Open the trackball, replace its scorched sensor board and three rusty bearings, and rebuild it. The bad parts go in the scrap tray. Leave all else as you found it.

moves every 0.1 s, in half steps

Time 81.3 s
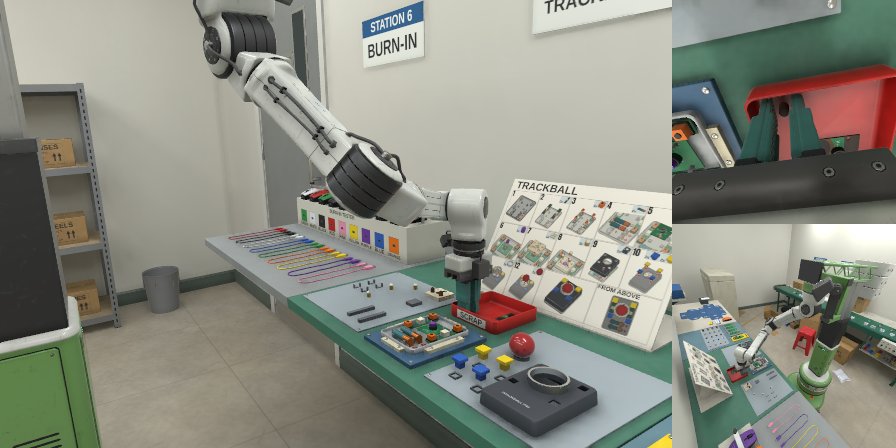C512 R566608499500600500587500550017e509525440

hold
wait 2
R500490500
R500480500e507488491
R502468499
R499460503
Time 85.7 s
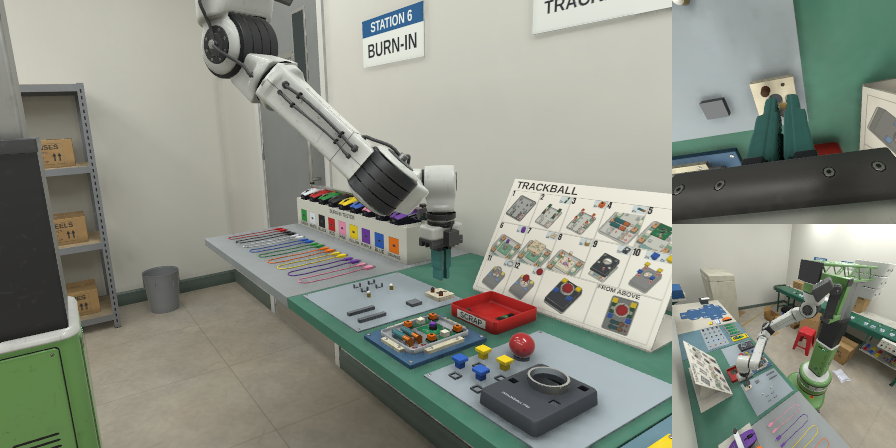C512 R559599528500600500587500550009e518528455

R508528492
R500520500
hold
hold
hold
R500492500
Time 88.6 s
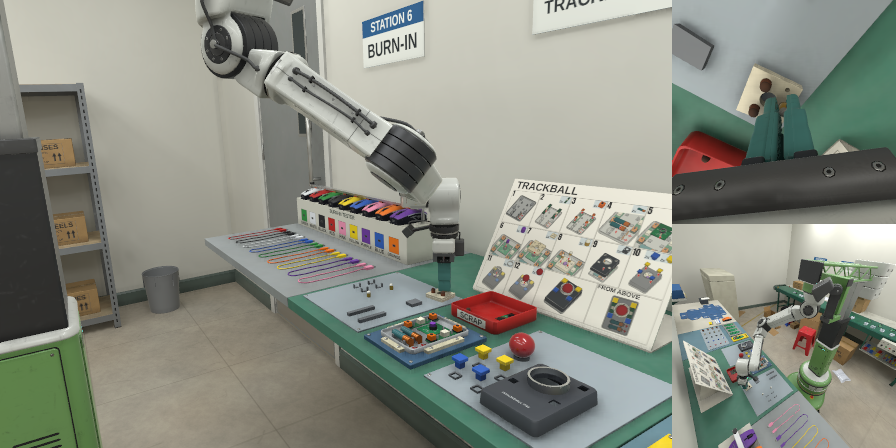C512 R560606529500600500525500597009e526519455

R500518500
R497520499
hold
hold
R497510499
R497502499501502502510
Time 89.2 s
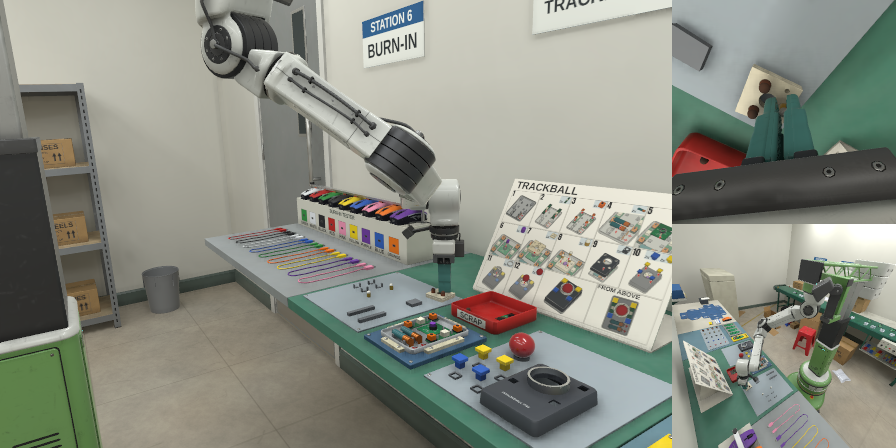C512 R560607529501600500525500597009e525519455

R497500499501502502508
hold
hold
R500496500500502500500
R500480500500514500500e503492497
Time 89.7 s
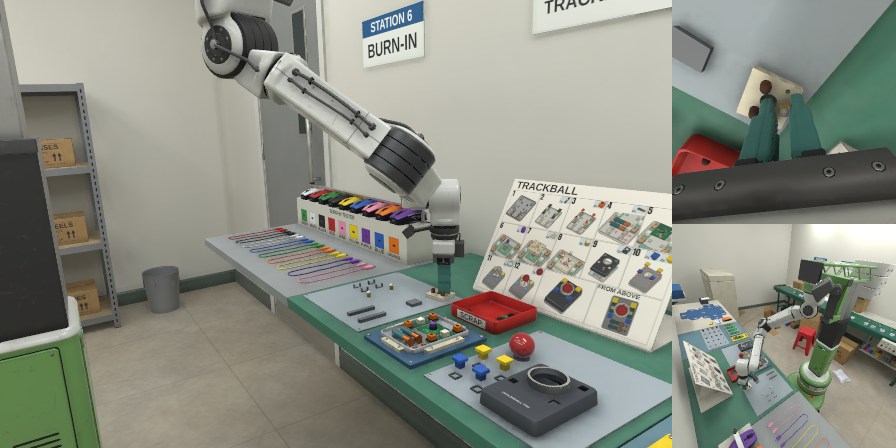C512 R560607528500600501526500597017e525519455

R500466500500528500500
R497468499500536500500
R491482499500536500500
R487492501500536500500
R483498501500536500500e484518498
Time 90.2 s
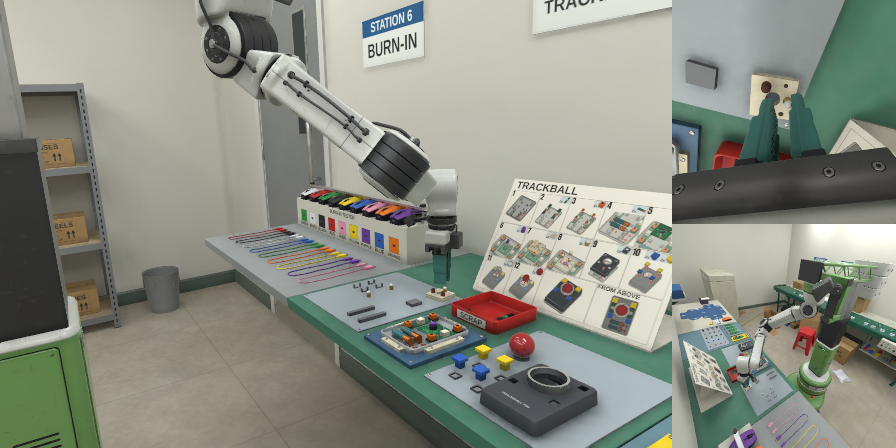C512 R558601528500600501555500583017e522521453

R480500499498536501500
R482500499500536500500
R483500501500536500500
R483502501500536500500
R487504501500536500500e481520501
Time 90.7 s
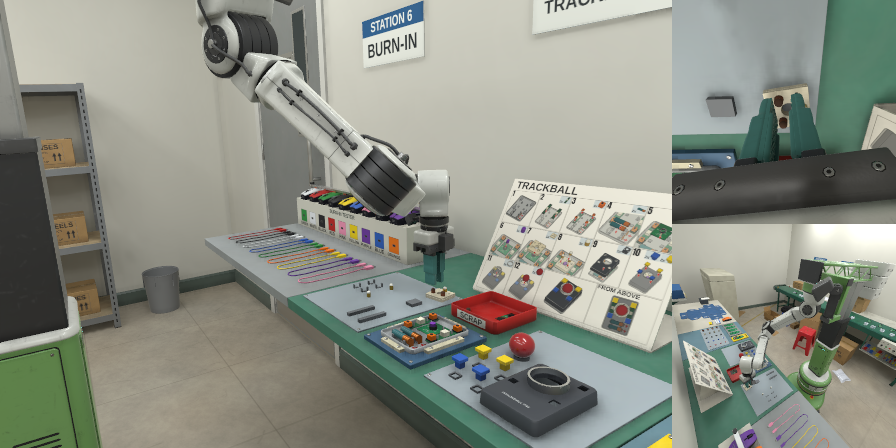C512 R553601529500600500579500561017e517527453

R491504499500534500500
R496502500500522500500
hold
hold
R500494496
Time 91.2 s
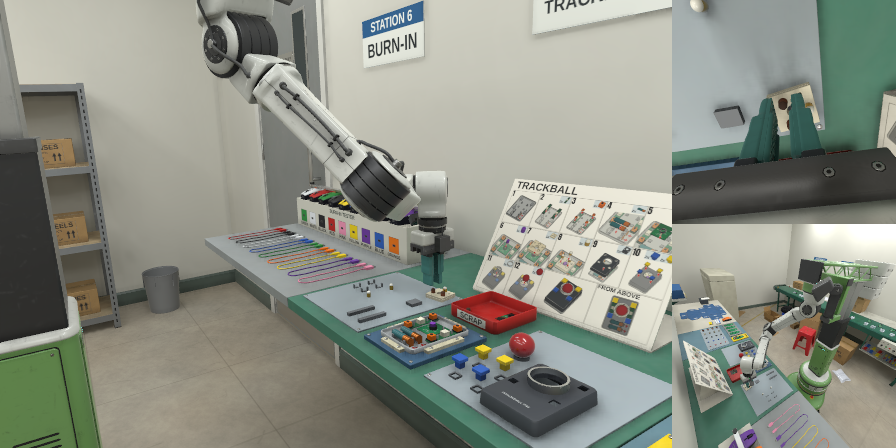C512 R553602529500600500587500550017e514530453

R501494491
R501508493
R499526498
R498528501
R500520500500500500484
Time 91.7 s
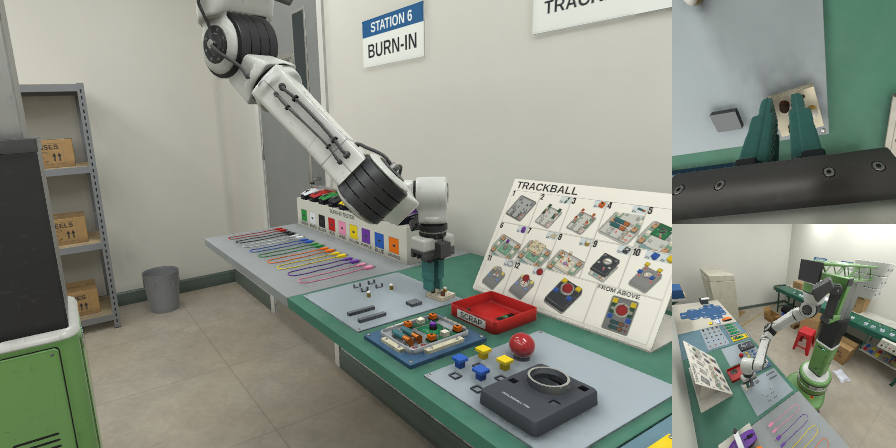C512 R553605528500600500587500550017e513531453

R500512500
R500506500
hold
hold
hold
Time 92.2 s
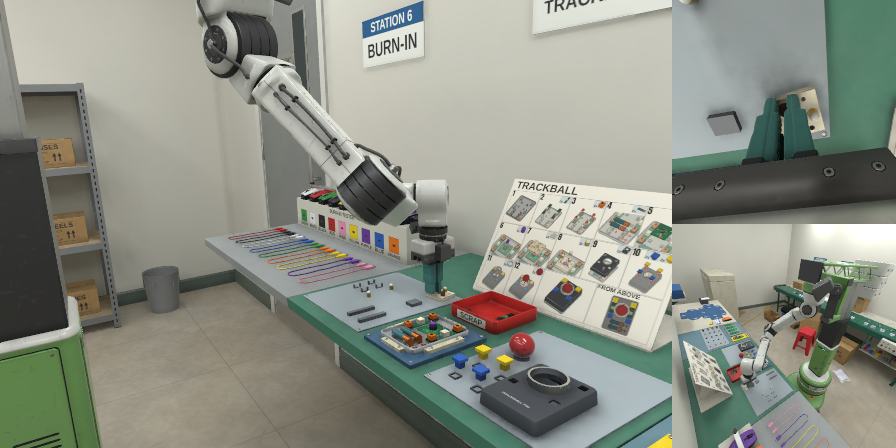C512 R553607527500600500587500550009e513531453

hold
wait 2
R500492500
R500484500
R500472500e510488492
R503464497e513484490
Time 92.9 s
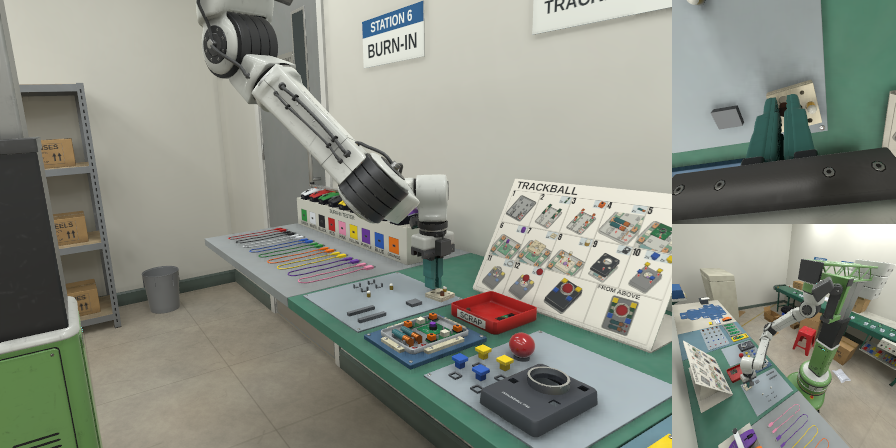C512 R553603527500600500587500550009e514530453

R524458484e515478485
R547462467e516472482
R571474451e520468481
R584490441e520470485
R590502439e520474492
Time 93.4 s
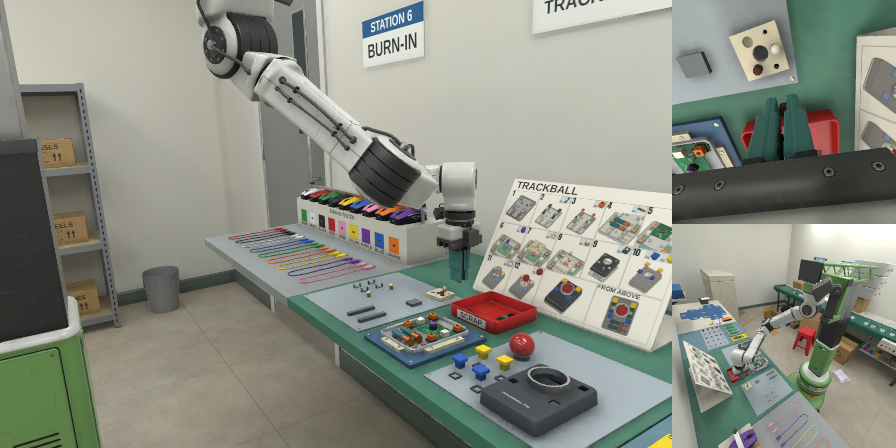C512 R568596516499600500587500550009e518523448

R584508441e519476499
R565516454e515484505
R547518467499500498500
R525512483
hold
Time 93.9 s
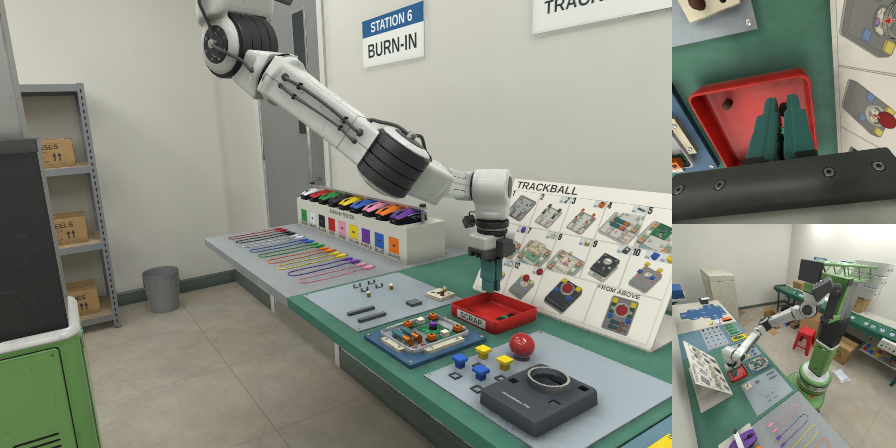C512 R582600507500600500587500550009e522520449

R499500498
hold
hold
R501514502
R501528502
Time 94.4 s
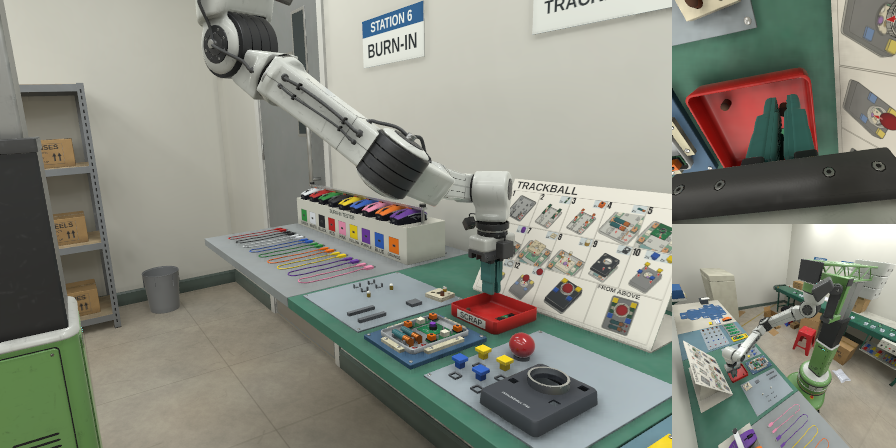C512 R581602507500600500587500550009e521520450

R498538501
R500536500
R500526500
R500512500500500500510
R500502500500500500507
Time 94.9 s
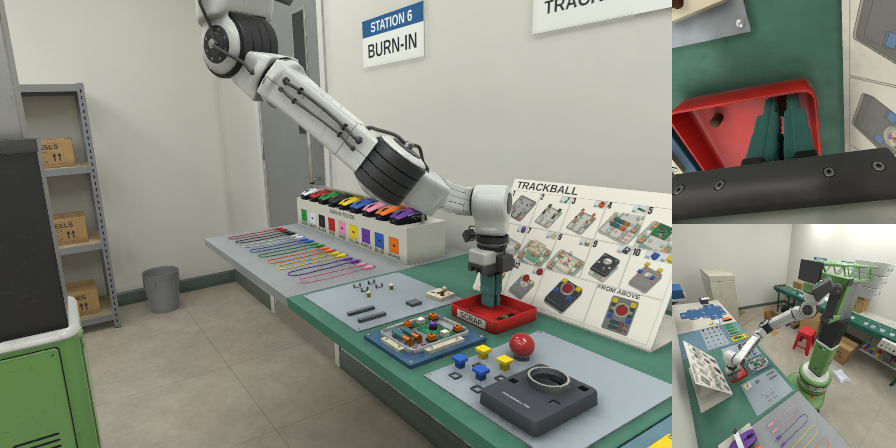C512 R581608507500600500587500550009e521523453

R500500500
hold
hold
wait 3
R499490498
R499478498e506488489
